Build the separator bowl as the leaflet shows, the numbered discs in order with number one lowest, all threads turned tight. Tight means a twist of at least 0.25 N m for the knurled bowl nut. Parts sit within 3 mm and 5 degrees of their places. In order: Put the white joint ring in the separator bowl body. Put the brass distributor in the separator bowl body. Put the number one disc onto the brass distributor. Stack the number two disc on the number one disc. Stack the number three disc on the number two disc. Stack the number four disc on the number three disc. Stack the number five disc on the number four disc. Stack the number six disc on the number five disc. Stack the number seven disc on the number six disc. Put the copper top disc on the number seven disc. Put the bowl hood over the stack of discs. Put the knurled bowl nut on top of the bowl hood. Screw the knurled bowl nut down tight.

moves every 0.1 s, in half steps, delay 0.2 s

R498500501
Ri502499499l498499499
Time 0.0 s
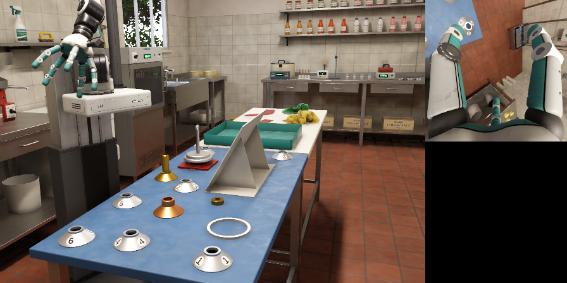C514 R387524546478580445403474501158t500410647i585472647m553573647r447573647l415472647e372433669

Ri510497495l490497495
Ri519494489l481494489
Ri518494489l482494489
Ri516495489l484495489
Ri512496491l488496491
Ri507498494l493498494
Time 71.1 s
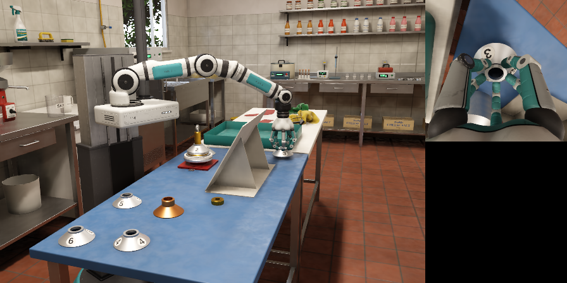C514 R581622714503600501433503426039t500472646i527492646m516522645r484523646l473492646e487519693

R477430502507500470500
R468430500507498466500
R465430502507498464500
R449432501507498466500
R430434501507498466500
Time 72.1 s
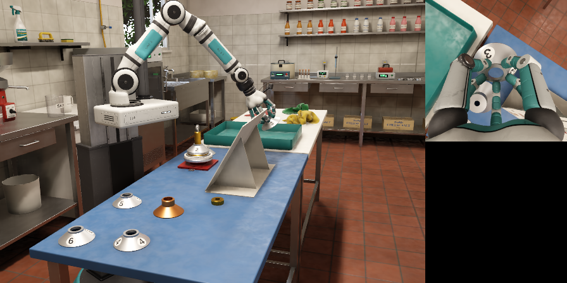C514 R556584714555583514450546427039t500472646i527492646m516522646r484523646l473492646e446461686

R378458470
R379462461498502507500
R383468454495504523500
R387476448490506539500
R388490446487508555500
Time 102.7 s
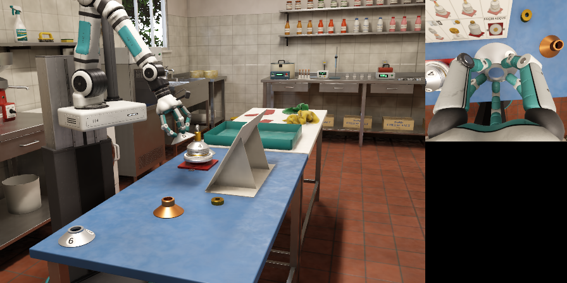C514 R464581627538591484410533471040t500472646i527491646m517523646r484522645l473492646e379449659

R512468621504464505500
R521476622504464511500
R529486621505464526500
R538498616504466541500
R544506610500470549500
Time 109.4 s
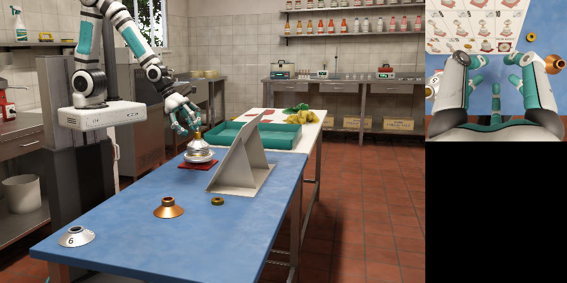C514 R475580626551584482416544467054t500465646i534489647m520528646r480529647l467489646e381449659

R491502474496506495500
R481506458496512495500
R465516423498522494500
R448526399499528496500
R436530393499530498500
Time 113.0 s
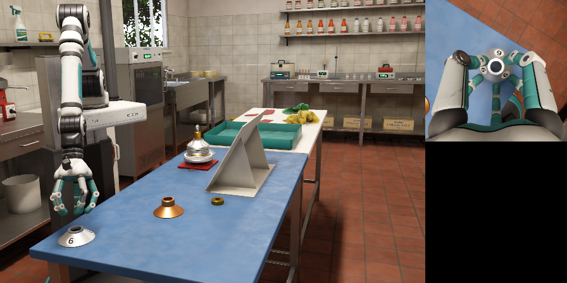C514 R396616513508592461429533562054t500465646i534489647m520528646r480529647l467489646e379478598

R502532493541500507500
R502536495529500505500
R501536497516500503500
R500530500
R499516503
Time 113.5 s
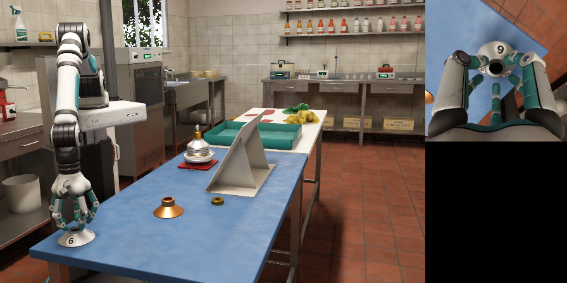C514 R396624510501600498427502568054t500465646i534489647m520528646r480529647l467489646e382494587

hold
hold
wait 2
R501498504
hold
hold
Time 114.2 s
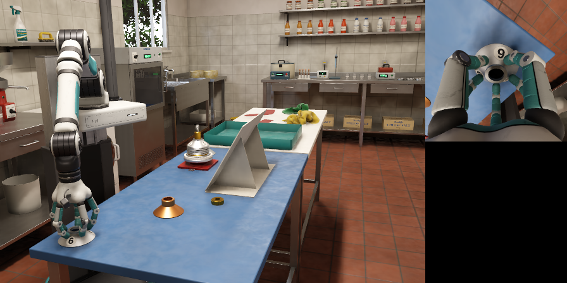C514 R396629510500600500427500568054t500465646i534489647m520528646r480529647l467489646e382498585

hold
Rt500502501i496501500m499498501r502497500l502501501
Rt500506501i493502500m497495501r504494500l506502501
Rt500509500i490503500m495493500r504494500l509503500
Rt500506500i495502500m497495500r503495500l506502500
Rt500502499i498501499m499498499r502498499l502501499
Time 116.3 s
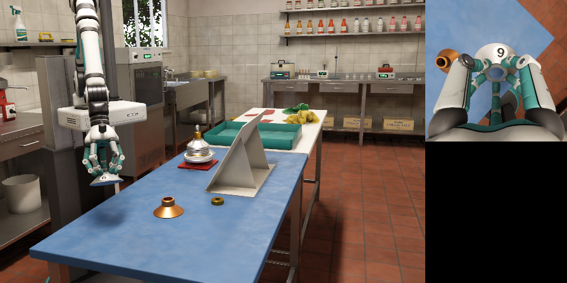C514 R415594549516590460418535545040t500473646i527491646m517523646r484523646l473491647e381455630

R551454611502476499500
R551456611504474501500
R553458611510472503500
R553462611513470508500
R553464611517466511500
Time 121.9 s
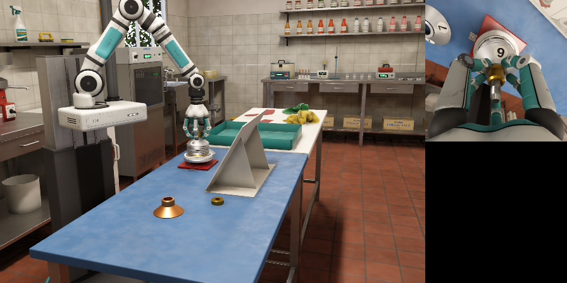C514 R479602688500600500434500425043t500471646i528491647m518524646r483524646l472491646e414462674

Rt500495500i505498500m503504500r497504500l495498500
Rt500495500i505499500r497504500
Rt500496500
hold
Rl499500500
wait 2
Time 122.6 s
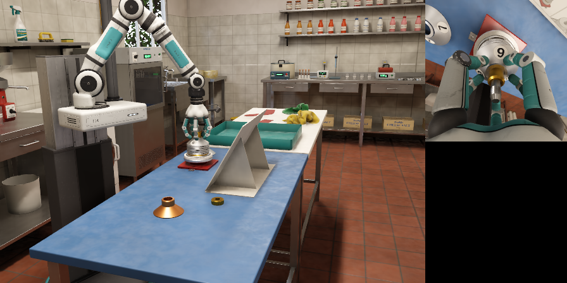C514 R479602688500600500434500425054t500465646i534489647m521528646r480529646l467489646e414462674

R497476499
R497448499
R496428499501500497500
R497420503501500496500
R496424520504496486500
R497434541506490475500
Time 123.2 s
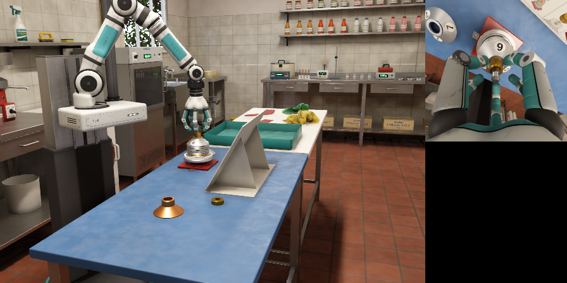C514 R478588688502600500434502425054t500465646i534489647m521528646r480529647l467489646e404456672

R495454565508484463500
R496478582513480457500
R496512586516480454500
R496540582516482454500
R493554566517484463500
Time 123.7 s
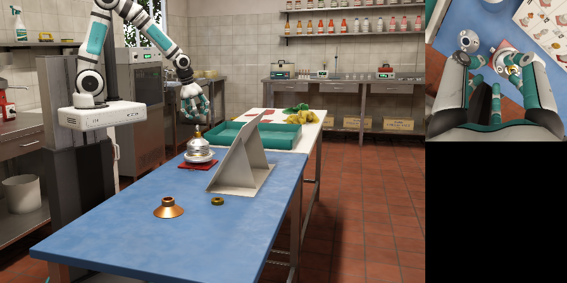C514 R479579704530595510448525419054t500465646i534489647m521528646r480529646l467489646e390451671

R494560549516488471500
R494562538512492475500
R493574542510490480500
R494588551506488487500
R497584552502490495500
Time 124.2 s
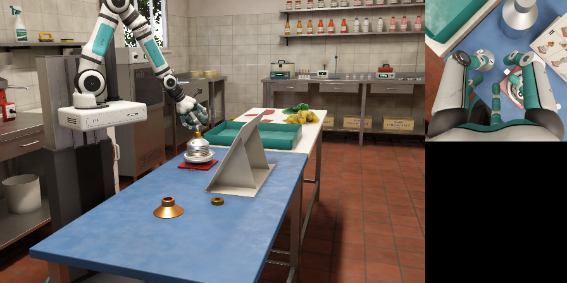C514 R478596721555579528470549418054t500465646i534489647m521528646r480529646l467489646e401456682

R497568547503490497500
R497542535503492497500
R496522520
R498508511500498500500
R499502503500498500500
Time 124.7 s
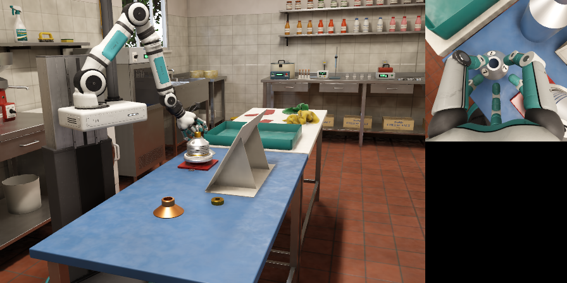C514 R478611732555576533478552418054t500465646i534489647m521528646r480529646l467489646e414467692

hold
R499498498
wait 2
R500500500499500503500
R511504507495500510500
R524510513489500518500
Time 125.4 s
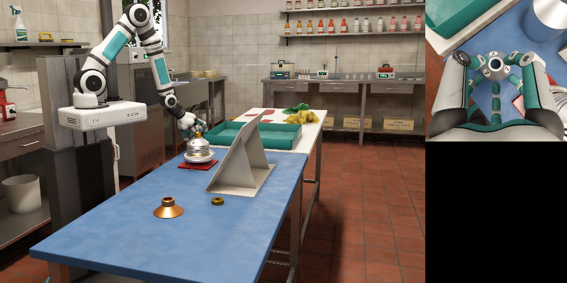C514 R478612733555576534479552417054t500465646i534489647m521528646r480529646l467489646e415468694

R525512512482500527500
R519512512479500532500
R513512513482500534500
R511512507481500532500
R511514502479500532500
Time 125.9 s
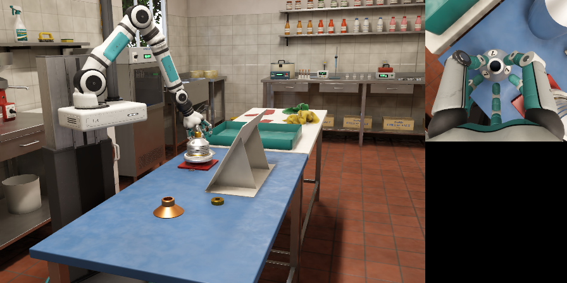C514 R483615736539589524470537412054t500465646i534489647m521528646r480529646l467489646e416470695

R510520505476500536500
R508528506478500535500
R508536504483500529500
R505538502489500518500
R501534502496500508500
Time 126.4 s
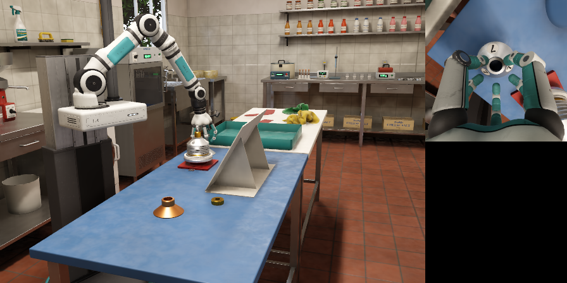C514 R485622738506600503463505407054t500465646i534489647m521528646r480529646l467489646e427483701

R497524499499500503500
R497510499
hold
hold
hold
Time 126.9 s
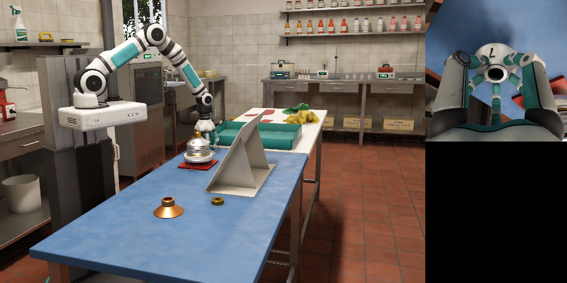C514 R485629738500600500462499407054t500465646i534489647m521528646r480529646l467489646e430488703

Rt500502500i497501500m499498500r501497500l502501500
Rt500506500i494502500m497495500r503495500l506502500
Rt500509500i491503500m495493500r505492500l509503500
Rt500501499i498501499m499499499r502498499l502500499
Rt500502499i494502497m497496498r504495498l506502498
Rr503496497
R499490498
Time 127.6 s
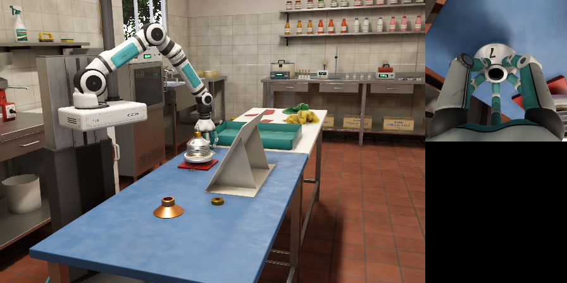C514 R486628738500600500462500407043t500471646i529491647m518524647r482524647l471491647e430488703

R497468499501500497500
R498440494505500490500
R494418483512502479500
R490404472519504470500
R487398462522506461500
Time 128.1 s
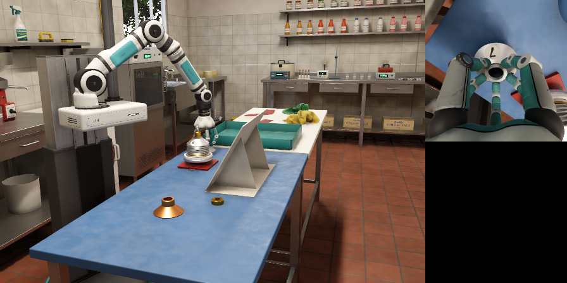C514 R486620737505600503462504407041t500471646i527491645m517523645r484522645l473491646e423478699

R485398457524508458500
R485396450520508466500
R487394445512508479500
R489396438501510497500l502500498
R490406429493514515500
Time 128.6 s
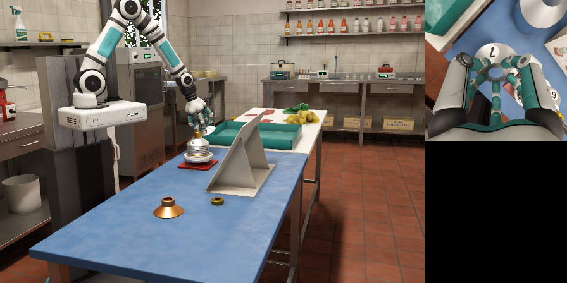C514 R483592727537590520463535414041t500471646i527491645m517523645r484522645l473491646e400456681

R493422420484516533500
R493444412481518544500l502500499
R493476407482520546500r501499500
R491502408485520541500t500502499l502501500
R493518418491520529500
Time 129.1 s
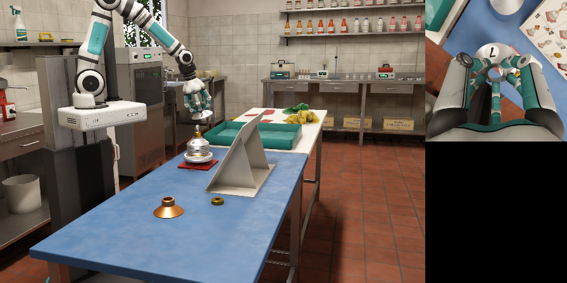C514 R481573708522597509448519417041t500471646i527491645m517523645r484522645l473491645e391451673

R493520437495516516500r502498499
R493514460496510508500
R495506479m498498499
Rl502500499
hold
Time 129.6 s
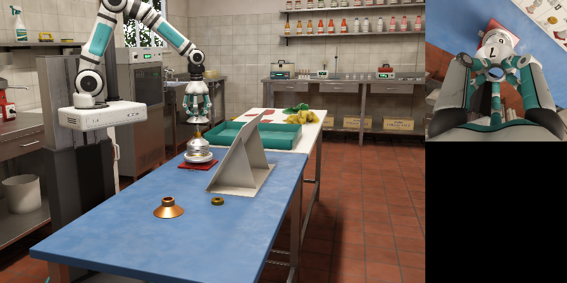C514 R479576689500600500433500426041t500471645i527491645m517523645r483522645l473491645e398454671

hold
R496516499
R495534498
R495548498
R497552499
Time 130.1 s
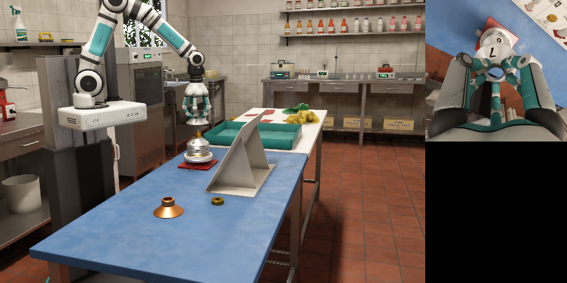C514 R478579688500600500433499425041t500471645i527491645m517523645r483522645l473491645e399454671

R497552499
R497548499
R497546499
R497542499l502500500
R497534499
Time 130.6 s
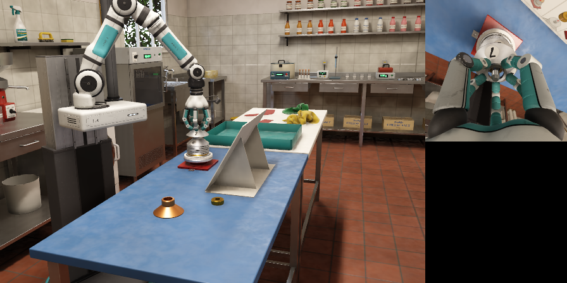C514 R478594688500600499433499425041t500471645i527491645m517523645r483522645l473491645e409459673

R498524501
R498512501
hold
Rt500501500l503501499
hold
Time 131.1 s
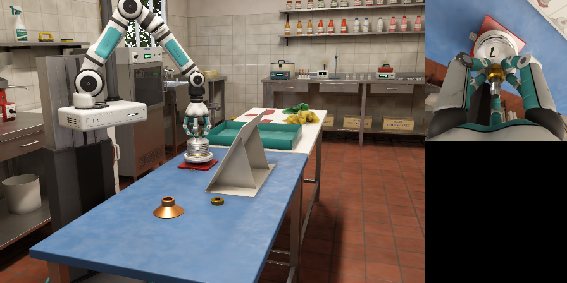C514 R479600688500600500433500425042t500471645i528491645m517524645r483523645l472491646e413461674

Rm499499499l502501499
Rt500501500i499500500m500499500r500499500l501500500
Rt500500499i501500500m500501500r500501500l499500500
Rt500499500m500501500r499501500
Ri501500500m501501500l499499500
Rt500498500i502499500m501501500r499501500l498499500
Rt500497500i503499500m502502500r498502500l497499500
Ri503499500r498503500l497499500
Rt500497501i503499501m502503501r498503501l497499501
R497498499i503499501m502503501r498503501l497499501
Rt500498501
Rr499502500
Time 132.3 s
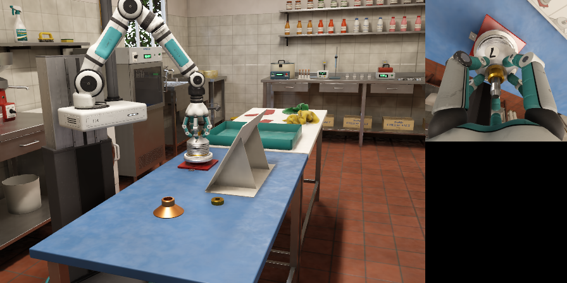C514 R479600688500600500433500425050t500467646i531490646m519526646r481526646l468490646e413461674

Rt500499500
Rt500499500
hold
R497494499t500499500i502499500m501501500r499501500l499500500
R497474499t500499500
R497450499m501501500
R497430499501502496500
R496424493503502490500
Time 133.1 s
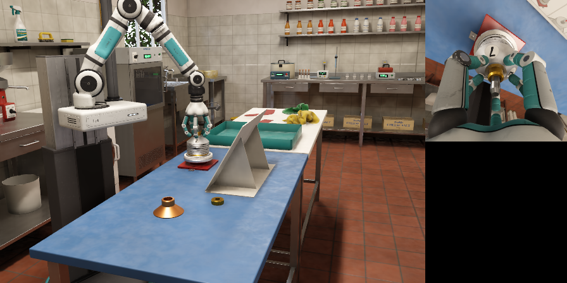C514 R479598688500600500433499425055t500464647i534489646m521528646r479529646l466489647e411460673

R490434476503506484500
R486450452504512475500
R479470427505518465500
R474486407506522456500
R470500394503528459500
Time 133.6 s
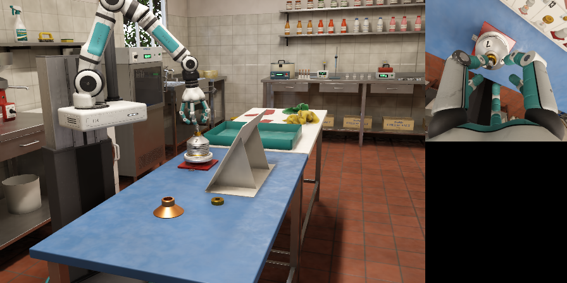C514 R477581681516599502429513430056t500464647i535489646m521529646r479529646l466489647e389450667

R469508386500532468500
R472516383498532482500
R473522380498534494500
R473526380498534501500
R473528378498534501500
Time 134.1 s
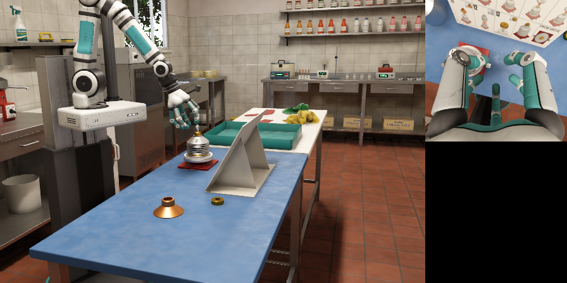C514 R471581655542591497421535449056t500464647i535489646m521529646r479529646l466489647e378448663

R473528378499534503500
R473530380499532503500
R475530390496528495500
R476528400491526486500
R474528399487524481500
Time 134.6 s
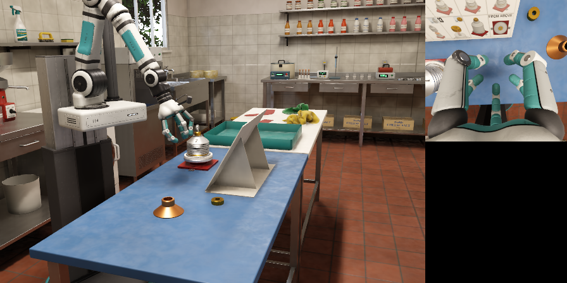C514 R465590620539591483409535477056t500464647i535489646m521529646r479529646l466489647e387450654

R470532388485526480500
R470538381485528482500
R472542383489528487500
R474542386491526493500
R475540392494522494500
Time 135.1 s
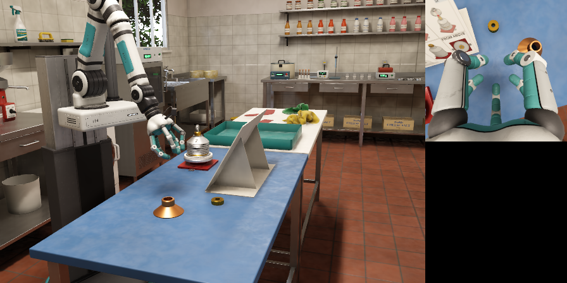C514 R459597595547581465412547493056t500464647i535489646m521529646r479529646l466489647e394455643

R477538402494520496500
R480532418495516498500
R486522441497512497500
R493512467
R497506484498504501500
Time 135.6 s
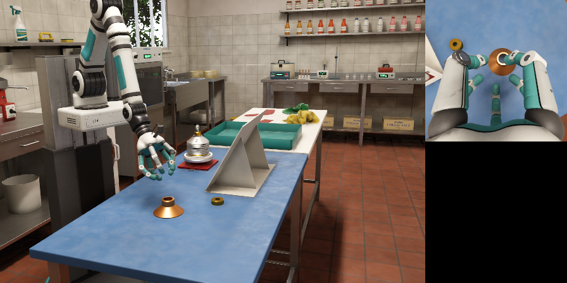C514 R454607567543577452415552507056t500464647i535489646m521529646r479529646l466489647e401464625

R498502494
hold
hold
hold
hold
R499498503
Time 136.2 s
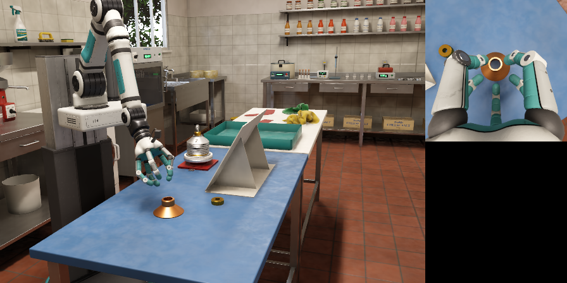C514 R453609562541576450415552510056t500464647i535489646m521529646r479529646l466489647e402467622

hold
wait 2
R509504489508500506500
R518510479520500514500
R517514477526498521500
R515514482530498526500
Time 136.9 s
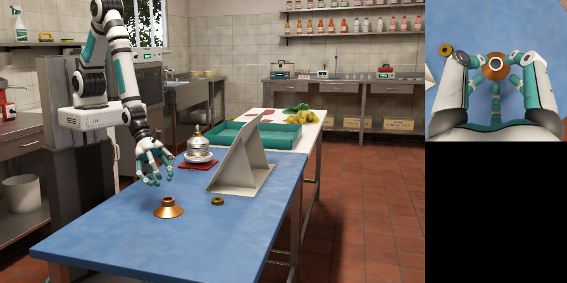C514 R454610561539579453414549512056t500464647i535489646m521529646r479529646l466489647e403468621

R512514485533500529500
R511514488535500528500
R507520489538500529500
R507526489538500529500
R506532492529500524500
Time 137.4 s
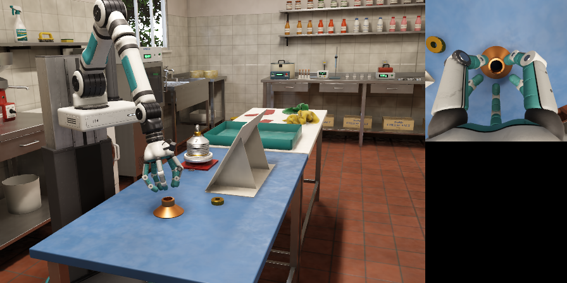C514 R458615557519595477405525521056t500464647i535489646m521529646r479529646l466489647e407472617

R502538495521500518500
R502536499
R500530500503500503500
R498516501
hold
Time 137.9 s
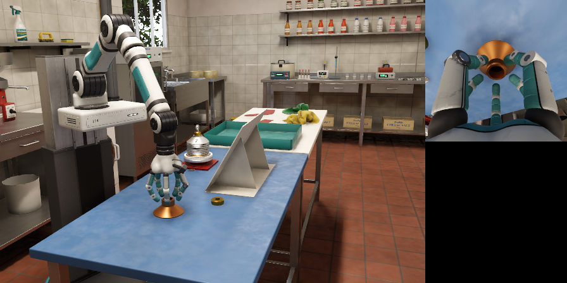C514 R459624556500600500403500524056t500464647i535489646m521529646r479529646l466489647e414486608

hold
hold
Rt500503500i498501500m498498500r502498500l504501500
Rt500507500i494502500m496495500r504495500l507502500
Rt500510500i491503500m494492500r506493500l510503500
Rt500511500i490503500m493491500r506491500l511503500
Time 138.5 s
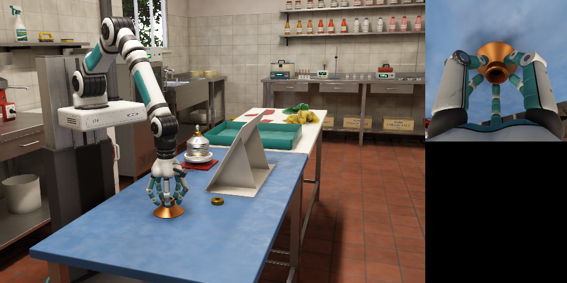C514 R459626556500600500403500524054t500465647i534489646m521528646r479528646l467490647e415487607

Rt500505500i489503500m494491500r506491500l505502500
Rt500501500i499500500m499498499r500499500l503501499
Rt500504497i495502497m496494496r503496497l507502496
Rt500509495i491504494m494491493r506493494l513504493
R498488501i489504494m493489494r507491494l513505493
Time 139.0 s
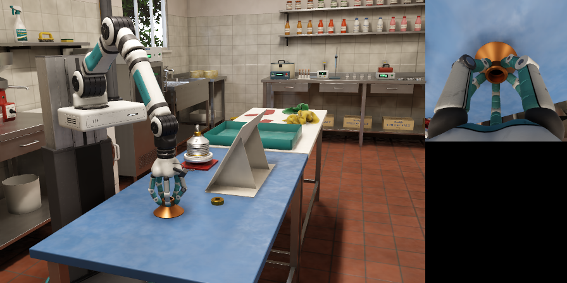C514 R459626556500600500403500524040t500472648i527491648m516523648r483522647l474491648e415487607

R498466501499500498500t500506498i493503497m495492496r504495497l509503496
R499452511496498495500t500505498
R502452529490496491500
R503450552482492485500t500506497i492503496m494491496r504493497l509503496
R505442570473488476500t500507496i490503495m494490495r505492496l511504495
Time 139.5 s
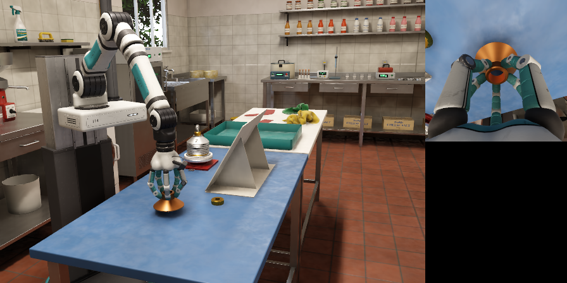C514 R459619557502600498403503523039t500473646i527491646m517523646r484522646l475492647e413483610

R508432586469486471500t500508497i489504495m493489495l512504495
R510428596471484472500t500508497
R511428600480482477500
R512428602489480487500r506491496
R514432603495478491500
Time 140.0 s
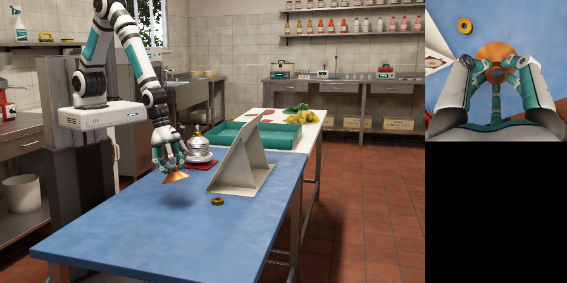C514 R462603578527593476405529507038t500474646i527491646m516523646r484522646l475492647e403463630

R516436607496476493500
R515442611496476493500
R516446613497474492500
R516452615498472494500
R517456617499470496500
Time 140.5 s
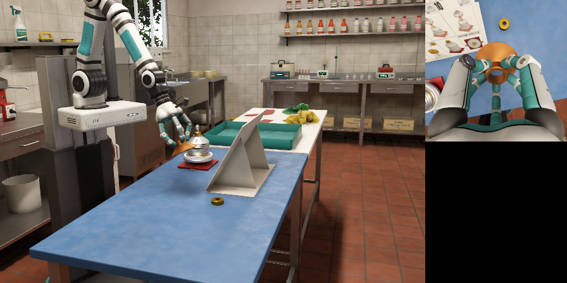C514 R466586607540589477408537485038t500474646i527491646m516523646r484522646l475492647e388451651

R518460619502468499500
R518464621503468501500
R521468622504468507500
R521472622505466513500
R523478621505466528500
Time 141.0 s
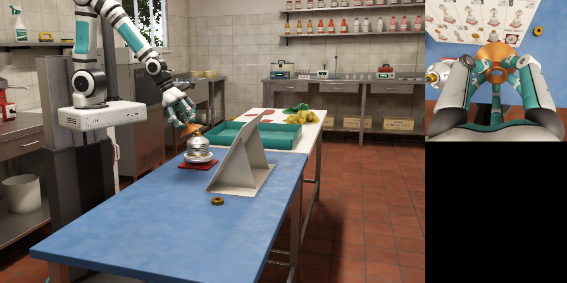C514 R471575639546588488417538460038t500474646i527491646m516523646r484522646l475492647e373448662

R525484621505466545500
R525492616504468554500
R524500612501470552500
R520508601499474540500
R514512584500478523500
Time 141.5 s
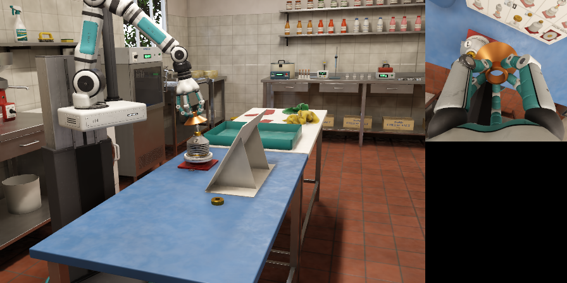C514 R477572674511599500425508434038t500474646i527491646m516523646r484522646l475492647e387450666

R508510561501484510500
R502504535
R499500515502496499500
R499500504
hold
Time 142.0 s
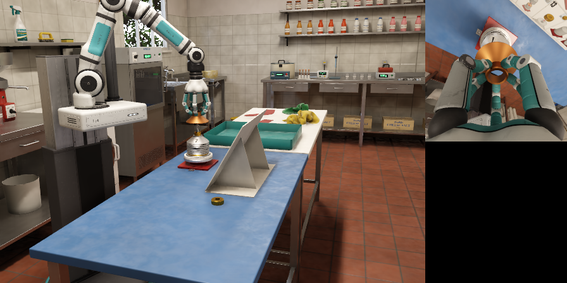C514 R479574688500600500433500426038t500474646i527491646m516523646r484522646l475492647e397453670

hold
Ri490505495m493488494l512505494
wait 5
R497496497
hold
R497498499
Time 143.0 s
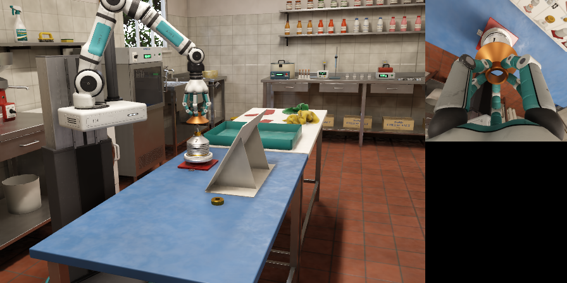C514 R479574688500600500434500425038t500474646i527491646m517523646r484522646l475492647e397453670

hold
R498502501
R496518501
R496538501
R496554499
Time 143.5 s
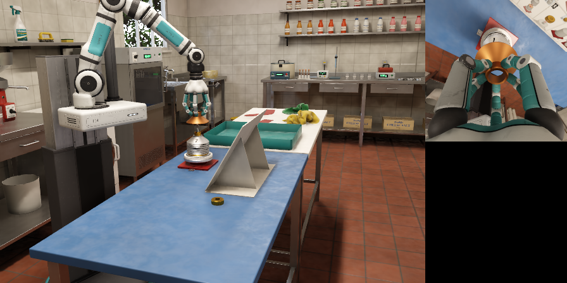C514 R479576688500600500434500425038t500474646i527491646m517523646r484522646l475492647e398453670

R496560499
R497560499
R497554499
R497544499
R497530499
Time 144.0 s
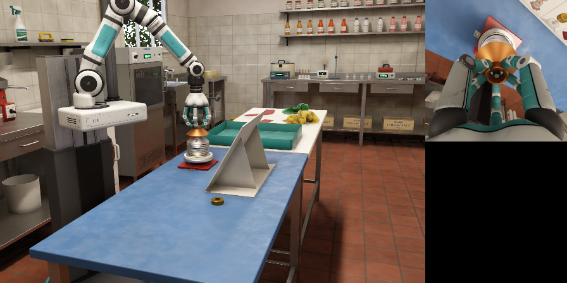C514 R478592689500600500434500425038t500474646i527491646m517523646r484522646l475492647e407458673

R497514499
hold
hold
R498500501t500504498i495503498m497494497r503495498l506502497
Rt500501500i499500500m500499500r500499500l501500500
Rt500499500i501500500m500501500r500501500l499500500
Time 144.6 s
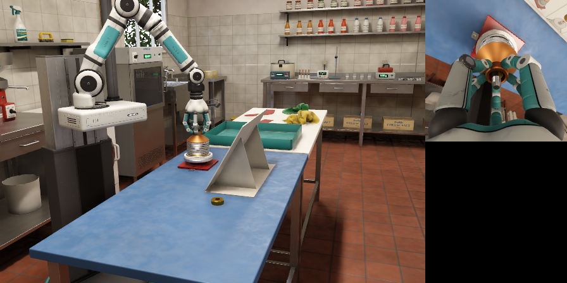C514 R478596688500600500434500425038t500474646i527491646m517523646r484522646l475492646e410459673

Rt500499500r499501500
Rt500499500i501500500m500501500l499500500
Rt500499500m501501500r499501500
Rt500495500i505498500m503503500r497504500l495498500
Rt500492500i508498500m505505500r495506500l492497500
Ri507498500m503504500r496505500
R497498499i503499500
